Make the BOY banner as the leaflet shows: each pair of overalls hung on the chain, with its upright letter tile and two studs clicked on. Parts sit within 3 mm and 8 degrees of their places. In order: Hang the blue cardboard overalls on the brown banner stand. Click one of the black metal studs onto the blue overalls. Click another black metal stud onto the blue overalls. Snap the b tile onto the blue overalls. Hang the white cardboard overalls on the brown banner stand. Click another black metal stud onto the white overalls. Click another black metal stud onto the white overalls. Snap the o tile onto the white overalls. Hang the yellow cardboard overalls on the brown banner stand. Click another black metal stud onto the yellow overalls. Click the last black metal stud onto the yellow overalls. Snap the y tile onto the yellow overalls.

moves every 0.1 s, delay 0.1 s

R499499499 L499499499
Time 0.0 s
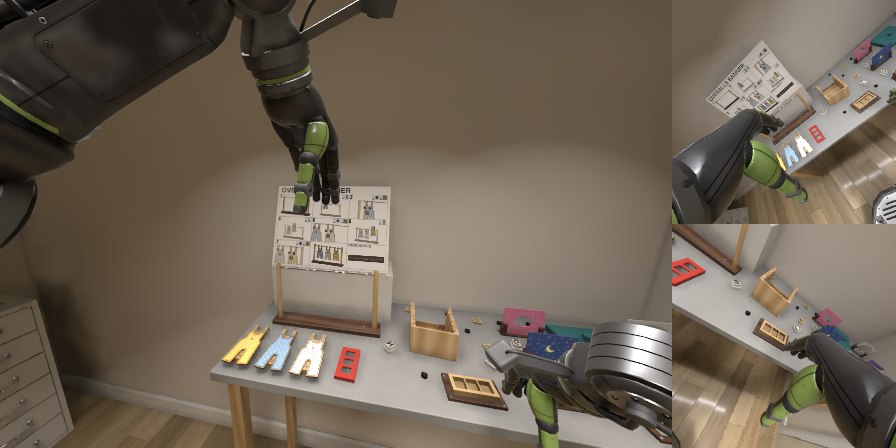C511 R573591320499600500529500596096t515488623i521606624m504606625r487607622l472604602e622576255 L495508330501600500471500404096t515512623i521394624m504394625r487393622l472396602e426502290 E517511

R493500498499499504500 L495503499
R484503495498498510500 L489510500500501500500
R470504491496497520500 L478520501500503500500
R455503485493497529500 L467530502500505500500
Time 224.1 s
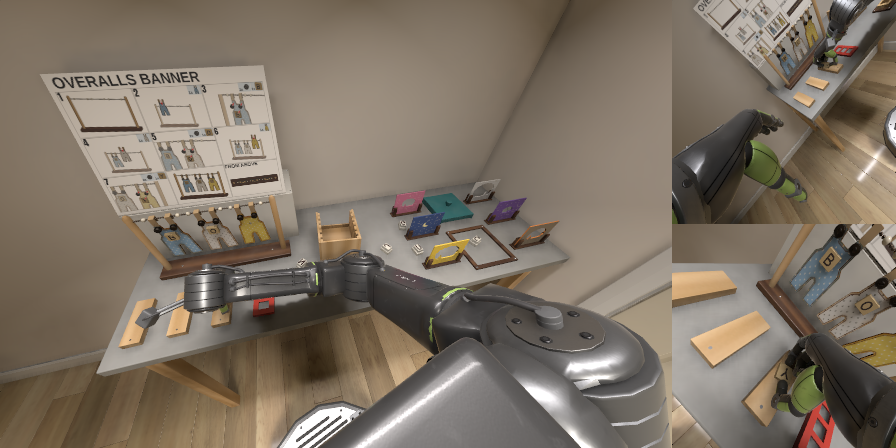C544 R426638323500600500447500585011t517529605i518567606m506544572r490540564l479540557e515603317 L358582239500600501490501400096t515512623i521394624m504394625r487393622l472396602e389569160 E470544

Rt500499500i500498500m500500502r500500501l500500502
Rt500504499i500495499m500500498r500501498l500501499
R501498500t501509497i501491497r500500497l501501497
R501490499m500500497r500500497
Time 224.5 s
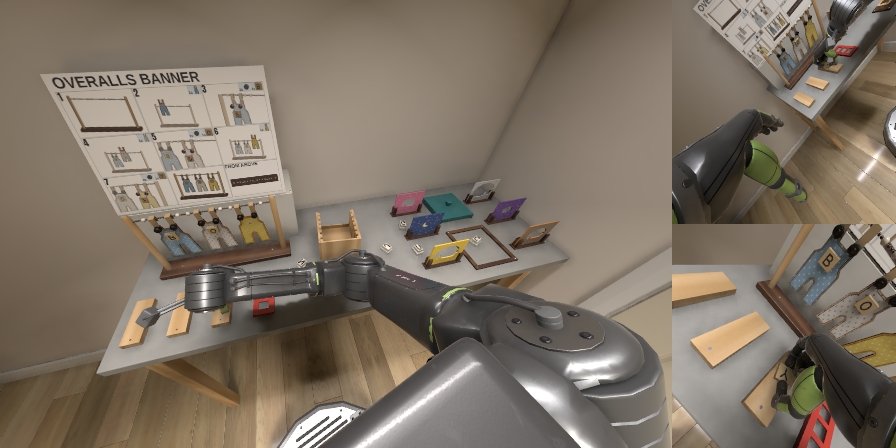C544 R426638323500600500447500585011t517528606i518565607m506544571r490541563l478540557e515603317 L358582239500600501490501400096t515512623i521394624m504394625r487393622l472396602e389569160 E470544

R502482499501498500500t501509497i502490497m500500497r500500497l501501498
R502476500507488501500m500500497l500500498e504487513
R504473502513478501500t501510496m500500497r500500497l500500498
R507474503518470500500m500500497r500501497l500500498
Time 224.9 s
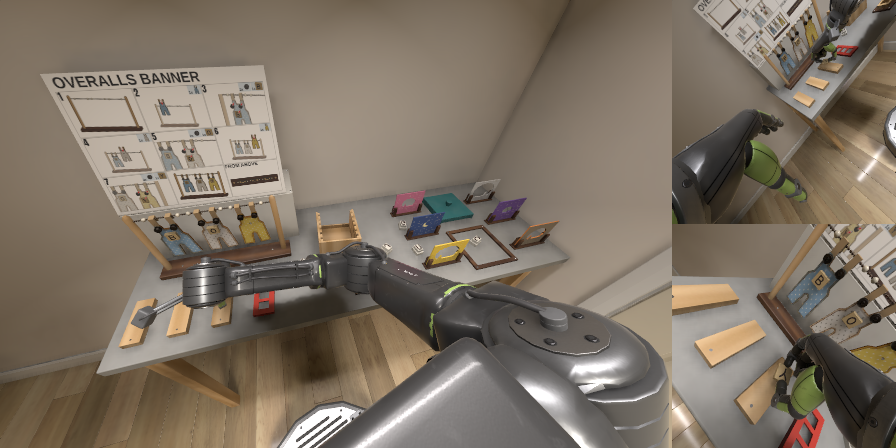C544 R427630323499600508437493577011t518528607i518565608m506544567r490541560l479540554e516600320 L358582239500600501490501400096t515512623i521394624m504394625r487393622l472396602e389569160 E470544

R509478504522465498500
R510482506524464495500i501490495m500500497r500501498l500501498
R511484507525464492500e524472522
R511486507525466489500e520468520
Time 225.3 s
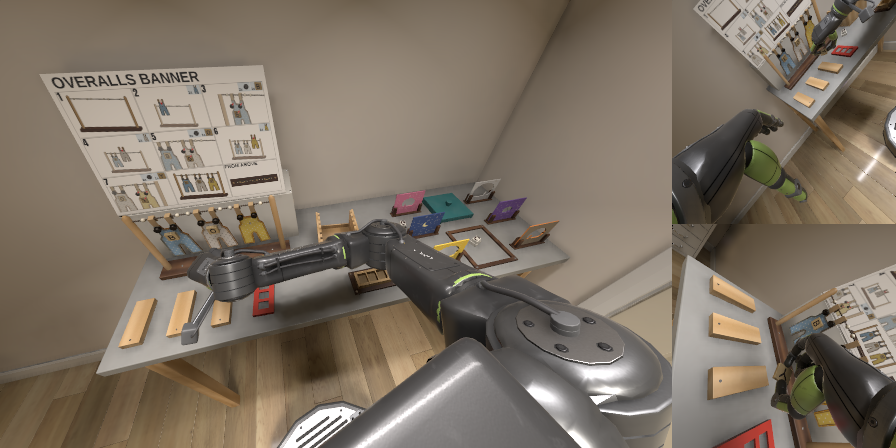C544 R429621327492592539407479530011t518528607i518565608m506544564r490542557l478541552e526591329 L358582239500600501490501400096t515512623i521394624m504394625r487393622l472396602e389569160 E470544

R512488508526467486500t500510496m500501499r500501499e516466517
R513491508527470484500e511465514
R513492509527472482500
R513492509528474478500
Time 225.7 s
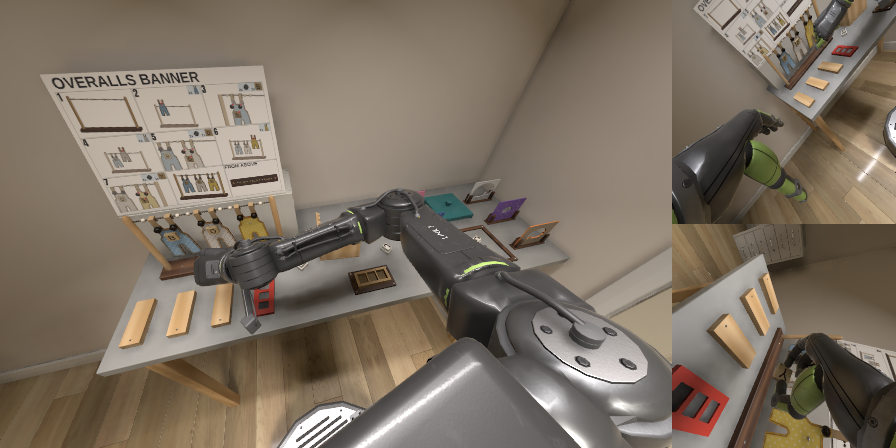C544 R434615332483569570404506472011t518528607i517565608m506545563r490542556l478541551e534573338 L358583238500600501490501400096t515512623i521394624m504394625r487393622l472396602e389569160 E470544

R513493509529476476500
R513494510529479475500
R513494512530482473500
R512495513530486471500e475465495
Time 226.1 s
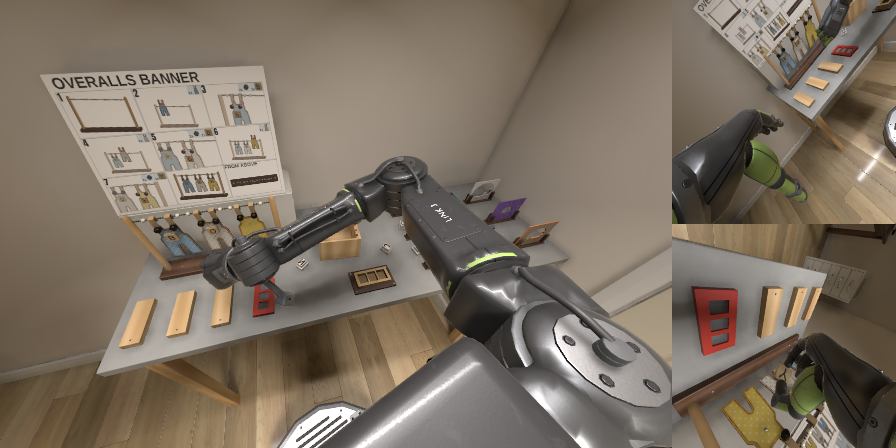C544 R439612337479544587425550457011t518528607i517565608m506545562r490542556l478541551e532561340 L358583238500600501490501400096t515512623i521394624m504394625r487393622l472396602e389569160 E470544

R512495514530489470500e469467491
R511495517530492469500
R509495520530495469500e467488487
R504495521528498472500e473509490
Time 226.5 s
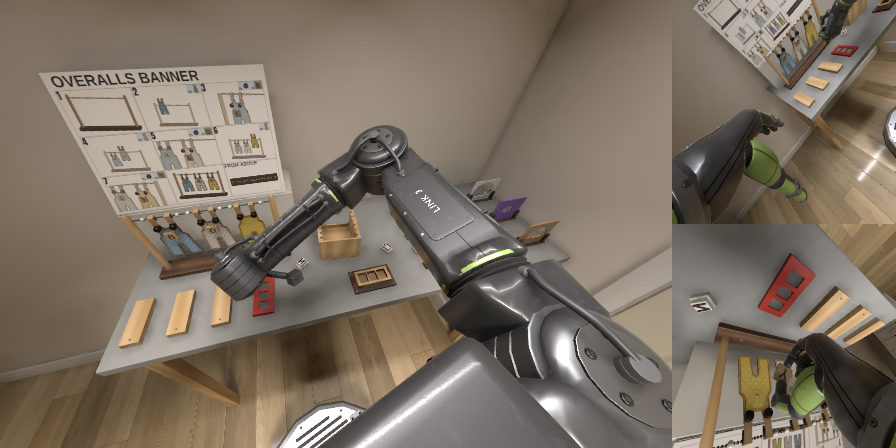C544 R443608344477510597466592482011t518528607i517565608m506545562r490542556l478541551e520547336 L358582238500600501490501400096t515512623i521394624m504394625r487393622l472396602e389569160 E470544

R501498521524501476500e475518490
R500500519516501485500e487517495
R498499515507501493500e498516500
R500499509502501498500
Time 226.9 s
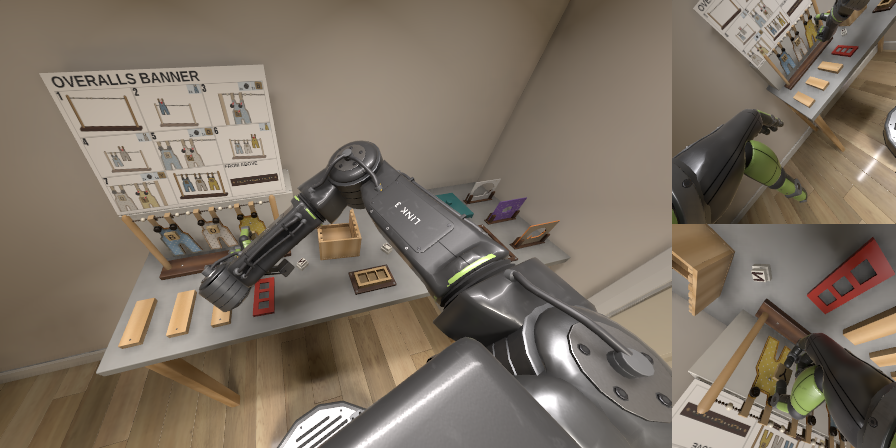C544 R443607353476488596495599511011t518528607i517565608m506545562r490542556l478541551e511552333 L358582239500600501490501400096t515512623i521394624m504394625r487393622l472396602e389569160 E470544

hold
hold
hold
R499499504502500501500
R498498509503500501500
